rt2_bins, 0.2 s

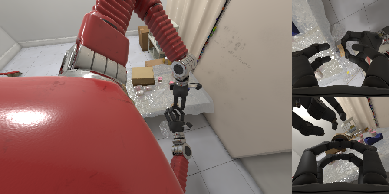R 443 325 178, 20 97 16, 85 -9 -51, 0, tips 18 -9 130, 18 8 130, -18 6 129, -18 -6 129. L 463 323 229, 13 -12 -98, -46 -89 5, 50, tips 18 33 132, 18 -33 132, -18 -32 132, -18 32 132. Camera 206 71 697, 15 57 -81, 97 -25 0

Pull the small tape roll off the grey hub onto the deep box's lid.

0 128 128 128 128 128 128 255 128 128 128 128 128 128 128 128 128 128 128 128 126 131 129 111 128 105 154 128 128 128 128 128 128 128 128 128 128 128 128
